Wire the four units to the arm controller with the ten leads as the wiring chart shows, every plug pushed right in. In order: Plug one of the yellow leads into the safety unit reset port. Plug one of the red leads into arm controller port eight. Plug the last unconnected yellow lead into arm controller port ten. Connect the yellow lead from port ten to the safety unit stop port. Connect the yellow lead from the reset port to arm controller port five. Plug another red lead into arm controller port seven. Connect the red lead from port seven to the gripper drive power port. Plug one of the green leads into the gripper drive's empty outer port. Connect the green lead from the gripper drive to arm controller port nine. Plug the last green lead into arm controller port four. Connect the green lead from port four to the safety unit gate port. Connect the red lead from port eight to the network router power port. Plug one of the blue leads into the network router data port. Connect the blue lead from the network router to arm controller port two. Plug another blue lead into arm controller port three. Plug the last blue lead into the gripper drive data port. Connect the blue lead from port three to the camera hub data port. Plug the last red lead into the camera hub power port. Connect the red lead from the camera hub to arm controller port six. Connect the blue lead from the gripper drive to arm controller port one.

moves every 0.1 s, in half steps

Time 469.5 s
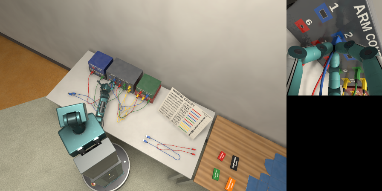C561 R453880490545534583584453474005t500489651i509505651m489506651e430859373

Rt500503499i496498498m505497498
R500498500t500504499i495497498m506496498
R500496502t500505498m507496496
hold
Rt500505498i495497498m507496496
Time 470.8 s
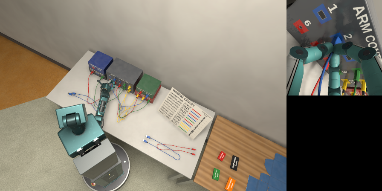C561 R453879491545535582584453474003t500490652i506504650m490506651e431858376

hold
hold
R506498514
R502500508
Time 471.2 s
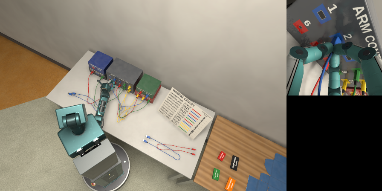C561 R453879491545535582584453474003t500490652i506503650m489506651e431858375

R502500506t500502499i500500501m504498498
Rt500497500i505503502m499500500
Rt500494501i509505503m496502501
Rt500494501i510506503m495503502
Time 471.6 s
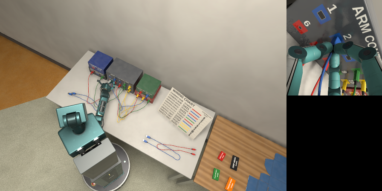C561 R453879491545534582584453474008t500487652i509505651m489507651e431858375

Ri506504501
Rt500498500m497502501
hold
R498498498t500498499i502501500m497502499
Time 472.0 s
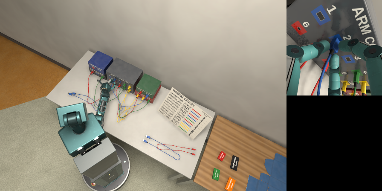C561 R454879492545534583584453474019t500483653i515509652m484509653e431858375

R496492494t500497500i503502500
R492484488t500497500
R490476480492500504500
R487470474484500508500
